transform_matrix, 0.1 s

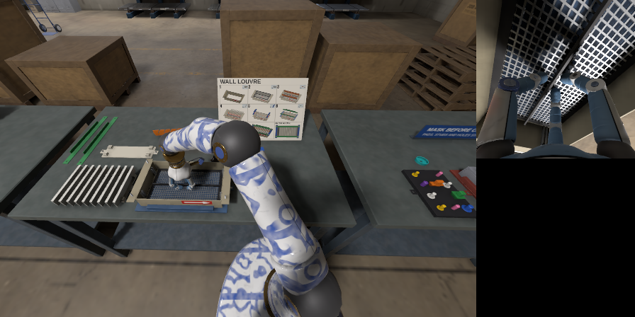R 449 383 879, 0 3 -100, -100 3 0, 24, tips 0 -23 146, 16 9 146, -16 9 146. Base. Head 0 49. Camera 18 151 1546, 66 0 -75, 0 -100 0
matrix: -0.033 -0.999 -0.003 0.449 -0.999 0.033 0.026 0.383 -0.026 0.004 -1.000 0.879; gripper: 0.024; thumb: 0.000 -0.023 0.146; index: 0.016 0.009 0.146; middle: -0.016 0.009 0.146
base: 0.000 0.000 0.000
head: 0.002 0.851

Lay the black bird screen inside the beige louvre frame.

matrix: -0.033 -0.999 -0.003 0.449 -0.999 0.033 0.026 0.383 -0.026 0.004 -1.000 0.885; gripper: 0.029; thumb: 0.000 -0.025 0.146; index: 0.019 0.011 0.146; middle: -0.018 0.010 0.146
base: 0.000 0.000 -0.001
